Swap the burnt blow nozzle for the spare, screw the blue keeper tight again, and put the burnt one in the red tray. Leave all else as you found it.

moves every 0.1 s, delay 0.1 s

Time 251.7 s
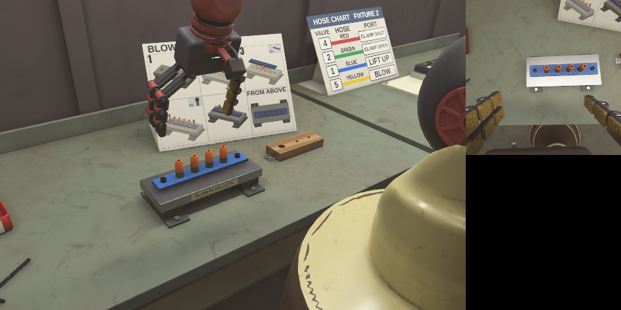C530 R485577416479595525582503557132e544433346

done
